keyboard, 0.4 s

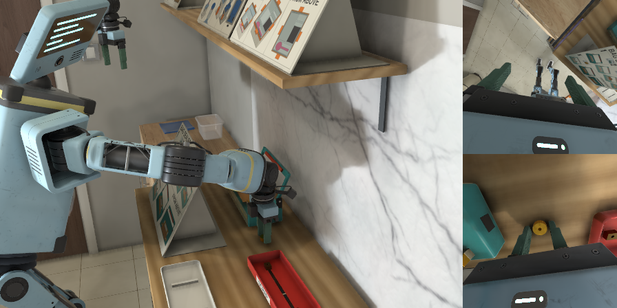R 57 780 1256, 0 100 1, 33 1 -95, 36. L -443 344 1774, 0 100 0, 67 0 -75, 110. Base. Camera 799, -2 38 93, 100 5 0

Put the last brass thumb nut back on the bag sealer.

R> f1 x36
